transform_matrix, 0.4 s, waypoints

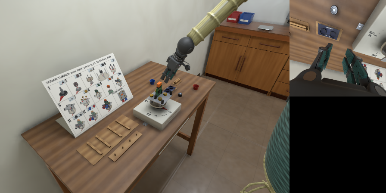R 790 -136 136, 37 12 -92, -30 95 1, 42. Base. Camera 136 490 648, 66 -46 -59, -57 -82 0
matrix: -0.877 -0.304 0.372 0.790 -0.278 0.953 0.124 -0.136 -0.392 0.005 -0.920 0.136; gripper: 0.042
base: 0.000 0.000 0.000

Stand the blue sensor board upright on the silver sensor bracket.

matrix: -0.958 -0.288 -0.001 0.839 -0.288 0.957 0.005 -0.182 -0.001 0.005 -1.000 0.082
